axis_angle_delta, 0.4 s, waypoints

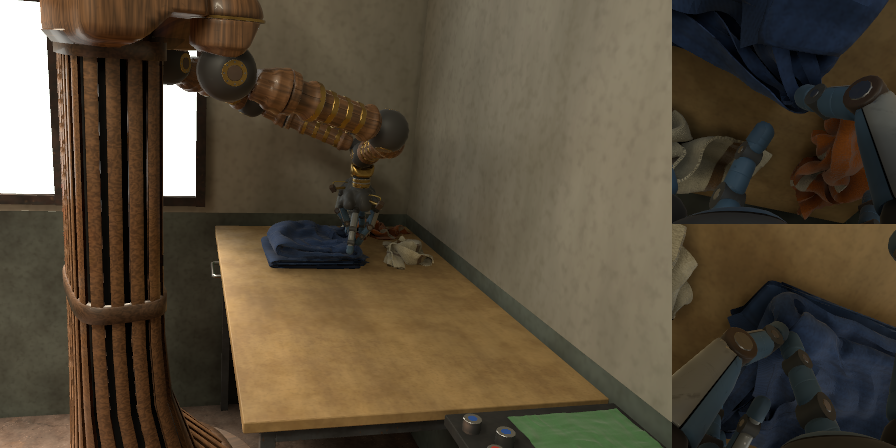R 679 132 895, -1 0 -100, -76 65 1, 0, tips 0 -8 181, 116 0 177, 0 6 182, -115 0 177. L 793 332 882, 0 0 -100, -76 65 0, 35, tips 0 27 179, 146 0 157, 0 -27 178, -146 0 157. Base. Camera -386 -1558 1484, 49 83 -26, 87 -49 7

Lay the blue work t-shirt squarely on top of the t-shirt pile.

right position: -0.1 0.0 0.3; gripper: 3.8; thumb: 0.0 -2.2 0.0; index: 2.8 0.0 -1.8; middle: 0.0 2.3 -0.2; ring: -2.6 0.0 -1.6
left gripper: 3.5; thumb: 0.0 0.0 -0.1; index: 0.0 0.0 0.0; middle: 0.0 0.0 0.0; ring: 0.0 0.0 0.0
base: 0.0 0.0 0.0
